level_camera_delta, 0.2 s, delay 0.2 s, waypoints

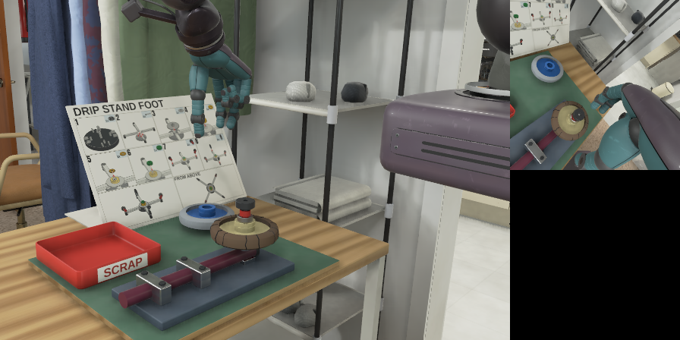R -62 152 820, -1 100 0, 42 0 91, 69, tips 15 5 125, 24 88 126, 6 91 125, -10 40 66, -21 39 59. Camera 447, 1 26 96, 100 -3 0

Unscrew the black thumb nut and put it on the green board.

R524514533500614499501t500498500i500500500m500499500r500500500l500500500
